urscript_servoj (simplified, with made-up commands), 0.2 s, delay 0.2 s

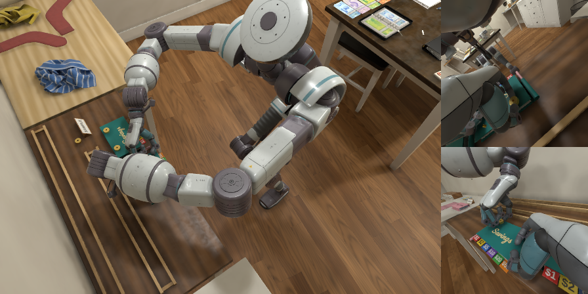R joints 79 63 -48 124 78 -46 46, 645 -117 23, -18 62 -77, 96 29 1, 6, tips 27 40 132, 27 78 134, 9 54 91. L joints 129 16 -99 75 122 -109 -134, 720 -4 26, -1 -3 -100, 97 -26 0, 8, tips 25 -38 133, 27 -76 135, 9 -55 79. Torso joints 275. Camera 874 633 1218, -34 -43 -83, -80 60 1
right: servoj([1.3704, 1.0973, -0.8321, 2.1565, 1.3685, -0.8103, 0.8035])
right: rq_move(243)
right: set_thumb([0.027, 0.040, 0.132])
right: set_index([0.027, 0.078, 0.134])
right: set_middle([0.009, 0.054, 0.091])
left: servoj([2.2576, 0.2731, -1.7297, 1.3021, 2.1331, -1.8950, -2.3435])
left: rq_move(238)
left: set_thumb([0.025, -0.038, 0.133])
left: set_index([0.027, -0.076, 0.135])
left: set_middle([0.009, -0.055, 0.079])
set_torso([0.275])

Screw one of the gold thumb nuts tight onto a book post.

right: servoj([1.3657, 1.0945, -0.8364, 2.1519, 1.3669, -0.8079, 0.7970])
right: rq_move(239)
right: set_thumb([0.024, 0.039, 0.133])
right: set_index([0.026, 0.078, 0.135])
left: servoj([2.3319, 0.2064, -1.8394, 1.3591, 1.9893, -1.9709, -2.7327])
left: rq_move(255)
left: set_thumb([0.025, -0.044, 0.130])
left: set_index([0.028, -0.067, 0.132])
set_torso([0.274])
